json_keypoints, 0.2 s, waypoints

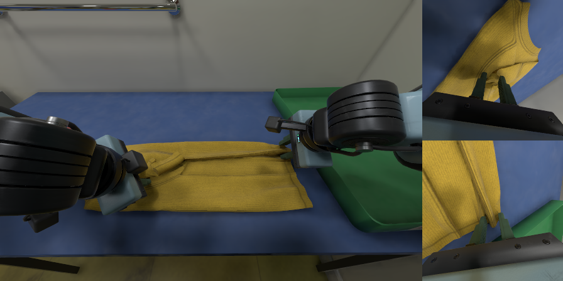R 521 -197 30, 50 0 -87, 87 -1 50, 26. L 439 155 36, 50 0 -87, 75 50 43, 26. Base. Head 0 45. Camera 256 0 330, 71 0 -71, 0 -100 0
{"right": {"points": [461.6, -196.8, 134.3, 501.3, -196.5, 18.7, 541.3, -196.7, 41.6]}, "left": {"points": [379.2, 155.0, 140.6, 455.9, 166.9, 46.3, 421.2, 143.7, 26.4]}, "base": [0.0, 0.0, 0.000], "head": [-0.001, 0.785]}

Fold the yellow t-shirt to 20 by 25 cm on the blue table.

{"right": {"points": [453.7, -196.7, 136.7, 493.2, -196.4, 21.1, 533.3, -196.6, 44.0]}, "left": {"points": [375.2, 157.3, 142.5, 451.9, 169.3, 48.1, 417.2, 146.1, 28.2]}, "base": [0.0, 0.1, 0.000], "head": [-0.003, 0.784]}
